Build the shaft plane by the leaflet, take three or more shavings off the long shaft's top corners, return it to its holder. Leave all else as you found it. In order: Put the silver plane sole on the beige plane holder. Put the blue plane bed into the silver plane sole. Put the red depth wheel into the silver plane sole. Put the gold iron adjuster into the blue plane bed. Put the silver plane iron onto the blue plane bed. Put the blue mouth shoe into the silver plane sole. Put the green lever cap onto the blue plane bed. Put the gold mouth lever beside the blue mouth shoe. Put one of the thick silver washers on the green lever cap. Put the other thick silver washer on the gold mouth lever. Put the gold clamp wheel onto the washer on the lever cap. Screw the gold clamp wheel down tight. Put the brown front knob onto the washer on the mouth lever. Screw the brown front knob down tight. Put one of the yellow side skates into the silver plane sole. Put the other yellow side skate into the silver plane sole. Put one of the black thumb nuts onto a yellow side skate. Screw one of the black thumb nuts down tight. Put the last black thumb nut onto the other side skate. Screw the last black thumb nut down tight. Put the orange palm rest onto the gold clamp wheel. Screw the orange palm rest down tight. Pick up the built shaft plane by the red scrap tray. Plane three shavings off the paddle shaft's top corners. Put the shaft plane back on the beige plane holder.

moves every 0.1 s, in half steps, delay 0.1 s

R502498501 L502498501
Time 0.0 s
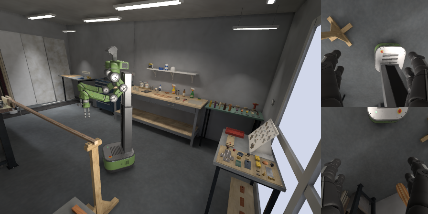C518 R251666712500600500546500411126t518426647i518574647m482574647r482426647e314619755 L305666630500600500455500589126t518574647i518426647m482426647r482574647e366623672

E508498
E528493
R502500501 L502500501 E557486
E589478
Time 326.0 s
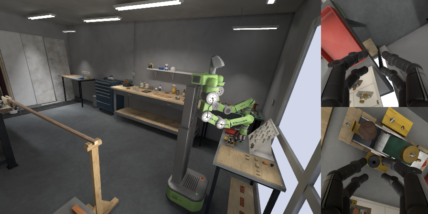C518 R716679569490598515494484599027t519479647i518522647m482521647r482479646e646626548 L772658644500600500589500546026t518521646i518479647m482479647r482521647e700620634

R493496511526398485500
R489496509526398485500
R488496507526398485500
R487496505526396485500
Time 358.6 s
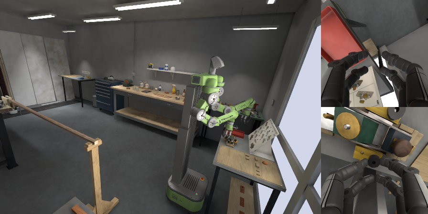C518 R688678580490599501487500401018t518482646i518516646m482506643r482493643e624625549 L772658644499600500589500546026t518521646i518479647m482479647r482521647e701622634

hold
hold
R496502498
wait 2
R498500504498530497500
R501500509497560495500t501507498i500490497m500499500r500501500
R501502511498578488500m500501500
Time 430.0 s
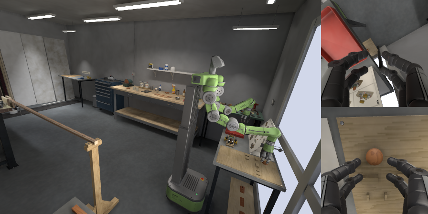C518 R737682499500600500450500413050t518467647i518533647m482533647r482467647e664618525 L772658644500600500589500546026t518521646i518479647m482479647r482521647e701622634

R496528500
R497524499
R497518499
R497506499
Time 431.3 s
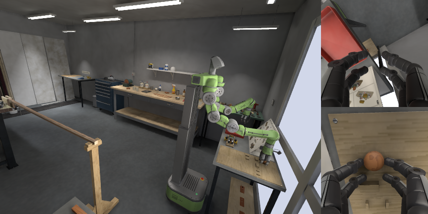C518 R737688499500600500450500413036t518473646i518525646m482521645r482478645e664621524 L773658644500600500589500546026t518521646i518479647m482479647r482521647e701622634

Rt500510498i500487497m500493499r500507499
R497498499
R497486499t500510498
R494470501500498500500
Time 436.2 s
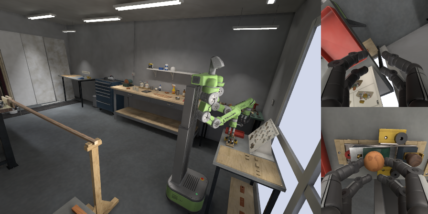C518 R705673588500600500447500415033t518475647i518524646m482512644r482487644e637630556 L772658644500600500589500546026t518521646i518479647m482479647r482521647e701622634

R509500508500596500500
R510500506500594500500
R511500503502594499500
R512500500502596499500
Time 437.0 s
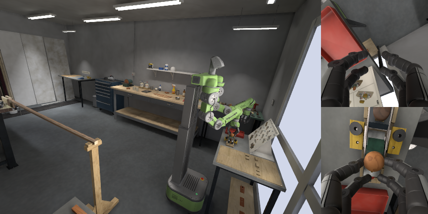C518 R711673589500600500410500543033t518475647i518524646m482513644r482486644e644634558 L772658644500600500589500546026t518521646i518479647m482479647r482521647e701622634

R507500489500596500500
R504500486500594500500
R503500485500594500500
R500500484500596500500
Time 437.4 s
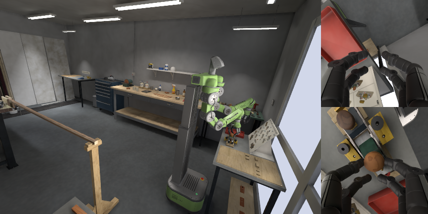C518 R713673587500600500461500592033t518475646i518525646m482513644r482486644e646636558 L772658644500600500589500546026t518521646i518479647m482479647r482521647e701622634

R497500483499596498500
R494500485499594498500
R492500486500596500500
R490500487500596500500
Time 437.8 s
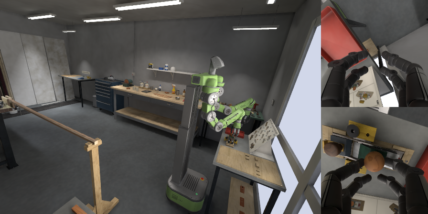C518 R713674584500600500532500595033t518476646i518525646m482513644r482486644e646639557 L772658644500600500589500546026t518521646i518479647m482479647r482521647e701622634

R489500488500594500500
R485500490500594500500
R484498493500596500500
R484500496500596500500
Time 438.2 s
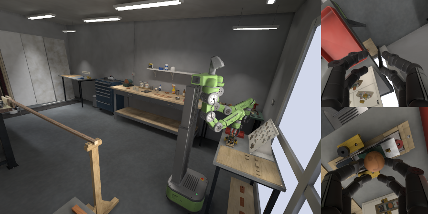C518 R711674582500600500587500550033t518476646i518525646m482513644r482486644e644639556 L772658644500600500589500546026t518521646i518479647m482479647r482521647e701622634

R482500497500594500500
R484500500500586500500
R487500501500572500500
R491498501500542500500
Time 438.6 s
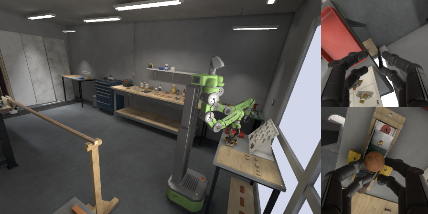C518 R708674581500600500598500482033t518476647i518525646m482513644r482486644e641639555 L772658644499600500589501546026t518521646i518479647m482479647r482521647e701622634

hold
R497500499
hold
Rt500505499i499491498
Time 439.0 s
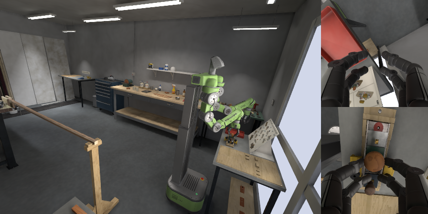C518 R707674581500600500594500465033t518476647i518525646m482513644r482486644e640639555 L772658644500600500589500546026t518521646i518479647m482479647r482521647e701622634

Rt500502500i500497500
Rt500499500i500501500
Rt500499500i500501500m500502500r500498500
Rt500498500i500502500m500503500r500497500
Rt500498500i500502500m500504500r500496500
Rt500495500i500506500m500509501r500492501
Ri500505500m500512502r500489502
Rt500498500i500502500m500511502r500489502
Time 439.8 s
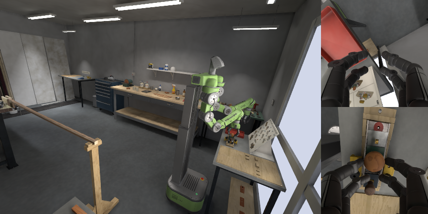C518 R707674581500600500594500465040t518472647i518528647m482518644r482482644e640639555 L772658644499600500589500546026t518521646i518479647m482479647r482521647e701622634

Rm500508502
R499498498500496500500m500505501r500495501
R503498498500466500500
R508498498500430500500
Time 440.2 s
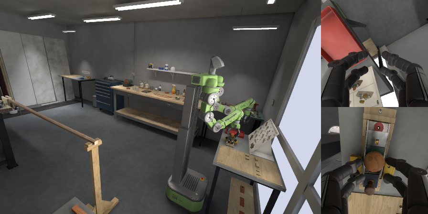C518 R707674581500600500594500466045t518470647i518531647m482529646r482471646e640639555 L772658644500600500589500546026t518521646i518479647m482479647r482521647e701622634

R511498499500404500500
R514498501499392498500
R514498504501388497500
R512498509502386499500
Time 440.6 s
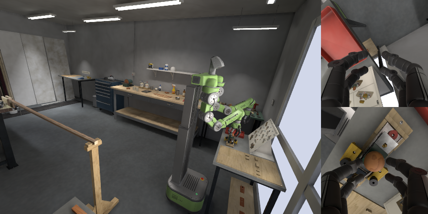C518 R710674581500600499595500531045t518470647i518531647m482530646r482470646e642636555 L772658644500600500589500546026t518521646i518479647m482479647r482521647e701622634

R509500511500388500500
R505500513500388500500
R502498515500386500500
R500498516500386500500
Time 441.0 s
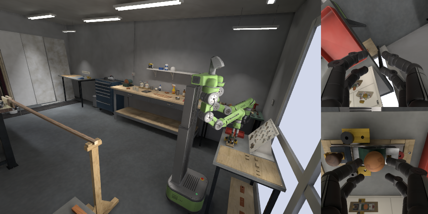C518 R713674584500600500538500592045t518470647i518531647m482530646r482470646e644633556 L772658644500600500589500546026t518521646i518479647m482479647r482521647e701622634

R496498516500388500500
R491498517502386499500
R489498513502386499500
R485500511500388500500
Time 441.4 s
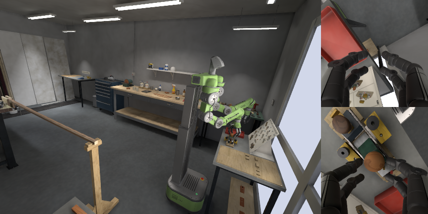C518 R713674587500600500455500589045t518470647i518531647m482530646r482470646e644629557 L773658644499600500589500546026t518521646i518479647m482479647r482521647e701622634

R483498510500388500500
R481498506500386500500
R480498502502386499500
R481500499502386499500
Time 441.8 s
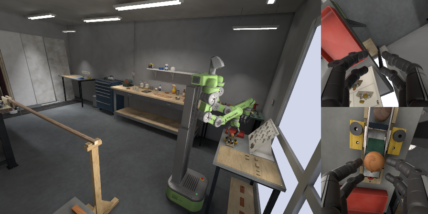C518 R710674590500600500403500523045t518470647i518530647m482530646r482470646e641627557 L772658644499600500589501546026t518521646i518479647m482479647r482521647e701622634

R481500495500386500500
R482498492500386500500
R484498488500388500500
R486500487500388500500
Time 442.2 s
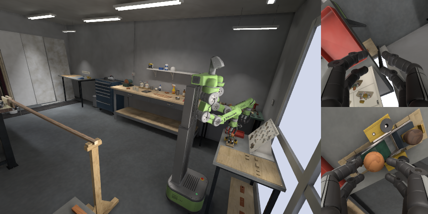C518 R706674589500600500419500441045t518470647i518530647m482530646r482470646e638624556 L772658644499600500589501546026t518521646i518479647m482479647r482521647e701622634

R489500485500386500500
R494498481500386500500
R496498481500388500500
R499498482502388499500
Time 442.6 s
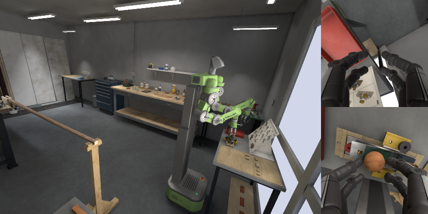C518 R704674586500600500492500400045t518470647i518530647m482530646r482470646e635620554 L772658644499600500589501546026t518521646i518479647m482479647r482521647e701622634

R503500485502398499500
R505500488500416500500
R501498495500450500500
R499498498500482500500
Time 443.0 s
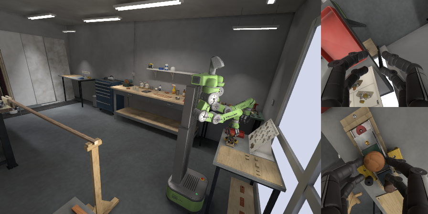C518 R705674583500600500562500422045t518470647i518530647m482530646r482470646e634617553 L772658644500600500589500546026t518521646i518479647m482479647r482521647e701622634

hold
hold
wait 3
R496498498
hold
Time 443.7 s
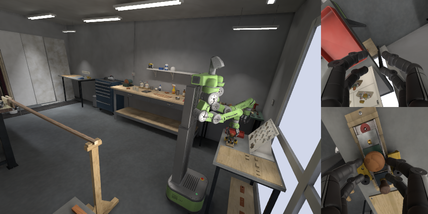C518 R705674582499600500568500427045t518470647i518530647m482530646r482470646e634617553 L772658644500600500589500546026t518521646i518479647m482479647r482521647e701622634

hold
hold
Rt501506500i500495500m500496500r500505500
hold
Rt500506500i500495500m500496500
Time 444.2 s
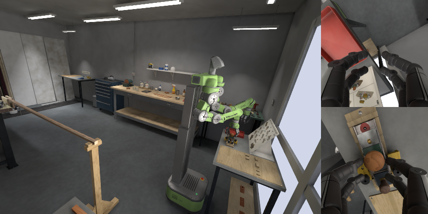C518 R705674582499600500568500427040t518472647i518529647m482529646r482472646e634617553 L772658644500600500589500546026t518521646i518479647m482479647r482521647e701622634

Rt500501499i500495500m500496500r500505500
Ri500499500m500496500r500504500
Rt500502499m500499500r500501500
Rt500506499i500494498m500496499r500504499
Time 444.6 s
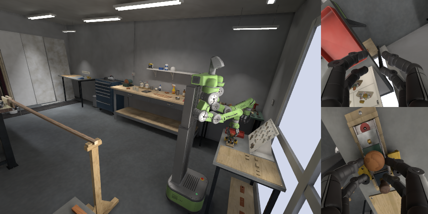C518 R705674582499600500568500427037t518473647i518527647m482524646r482477646e634617553 L772658644500600500589500546026t518521646i518479647m482479647r482521647e701622634

Rt500510498i500488497m500492498r500508498
R495498503499520498500
R492496507499554498500r500506498
R493496511500584500500
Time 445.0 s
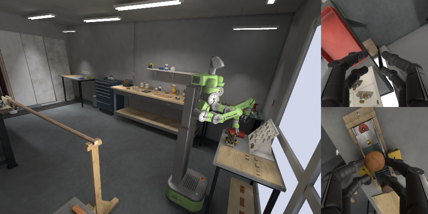C518 R705674583500600500559500420035t518475647i518526647m482517645r482484645e634617553 L772658644500600500589500546026t518521646i518479647m482479647r482521647e701622634

R495496515500602500500i500488497
R496496516500610500500
R500496516502614499500
R503498514501614497500
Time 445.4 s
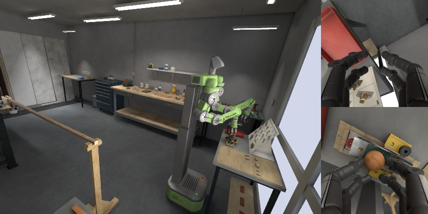C518 R704674586499600500486500401035t518475647i518526647m482516644r482485644e635620554 L772658644500600500589500546026t518521646i518479647m482479647r482521647e701622634

R505498513499614498500
R509496511500614500500
R511498507500614500500
R514498504500616500500
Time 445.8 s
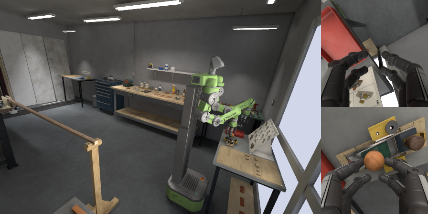C518 R706674589500600500416500446035t518475647i518525647m482516644r482485644e637625556 L773658644500600500589500546026t518521646i518479647m482479647r482521647e701622634

R514498501500614500500
R514498497500614500500
R513498495500614500500
R511498491498614501500
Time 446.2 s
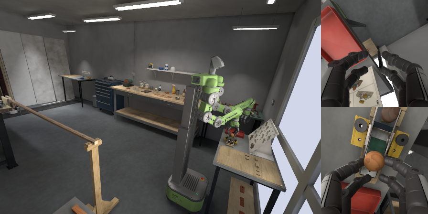C518 R710674590500600501404500529034t518475647i518525647m482516644r482485644e641628557 L773658644500600500589500546026t518521646i518479647m482479647r482521647e701622634

R509498488498614501500
R507498484499614498500
R503498482499614498500
R499498482500614500500
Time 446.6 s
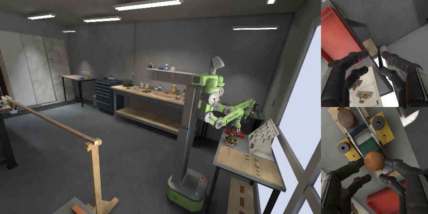C518 R713674587500600500460500592034t518475647i518525647m482516644r482485644e644631558 L773658644499600500589501546026t518521646i518479647m482479647r482521647e701622634

R496498481500614500500
R492498482500614500500
R488498484500614500500e497508495
R487498485501612502500e493500495
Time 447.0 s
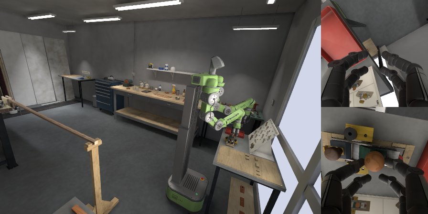C518 R713674583501600500544500590034t518475647i518525647m482516644r482485644e644635556 L773658644499600500589501546026t518521646i518479647m482479647r482521647e701622634

R483498487501612502500
R482498492500614500500
R481498495500614500500
R480498498500606500500
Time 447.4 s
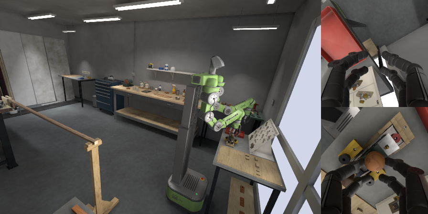C518 R710674581500600500597500525034t518476647i518526647m482516644r482485644e642637555 L773658644500600500589500546026t518521646i518479647m482479647r482521647e701622634

R482498501500596500500
R487498501500568500500
R493498500500530500500
Rt500506498i500490497m500501500r500499500
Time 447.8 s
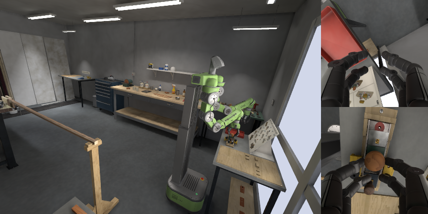C518 R707674581500600500594500465034t518476647i518526647m482516644r482485644e640639555 L773658644499600500589501546026t518521646i518479647m482479647r482521647e701622634

Rt500504499i500493498m500504501r500495501
R497498499500500500500m500505501
hold
Rr500498501
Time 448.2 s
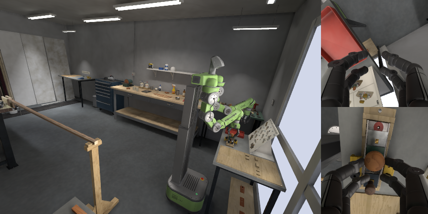C518 R707674581500600500593500464035t518475647i518526647m482519645r482482645e640639555 L773658644499600500589500546026t518521646i518479647m482479647r482521647e701622634

Rt500502499i500497499m500499500r500500501
Rt500499500i500499500r500501500
Ri500501500m500499500r500501499
Rt500498500i500502500m500501500r500499499
Rt500498500i500502500m500503500r500497500
Rt500497500i500503500m500504500r500496500
Rt500496500i500504500m500508501r500492501
Rt500497500i500502500m500508501r500492502
